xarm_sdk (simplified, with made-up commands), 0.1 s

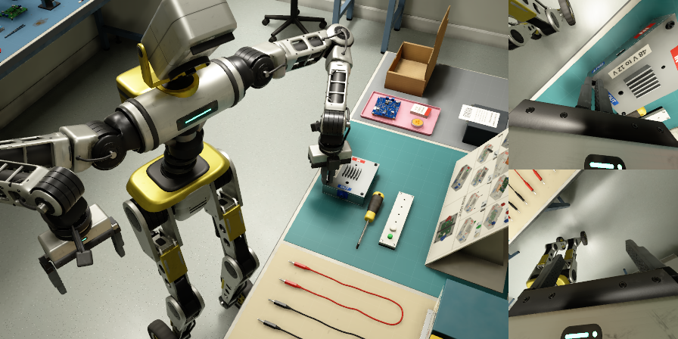R 310 -394 1199, 0 0 -100, 0 -100 0, 110. L 264 311 908, 0 0 -100, 51 86 0, 8. Base. Camera 936 -515 2005, -54 45 -71, 65 76 -2
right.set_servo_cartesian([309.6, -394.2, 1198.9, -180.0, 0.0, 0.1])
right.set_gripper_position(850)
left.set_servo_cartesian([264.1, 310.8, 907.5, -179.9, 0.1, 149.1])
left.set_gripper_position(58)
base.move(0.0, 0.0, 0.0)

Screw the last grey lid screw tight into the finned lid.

right.set_servo_cartesian([309.8, -394.1, 1198.9, -180.0, 0.0, 0.1])
left.set_servo_cartesian([265.0, 311.2, 907.5, -180.0, 0.2, 149.3])
left.set_gripper_position(0)
